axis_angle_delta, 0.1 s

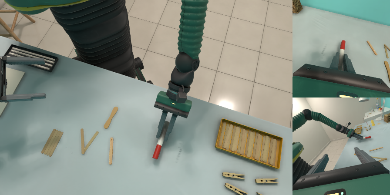R 408 -267 196, 29 92 -27, 92 -34 -19, 96. L 700 -2 35, 51 -56 -65, -75 -66 -1, 16. Camera 813 -120 747, -34 17 -92, 46 89 -1

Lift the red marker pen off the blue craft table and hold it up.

right position: 3.5 3.4 -0.2; rotation: -0.76 -0.55 0.34 5.9; gripper: 8.9
left position: -0.3 0.1 1.6; rotation: 0.14 -0.39 -0.91 5.0; gripper: 0.0
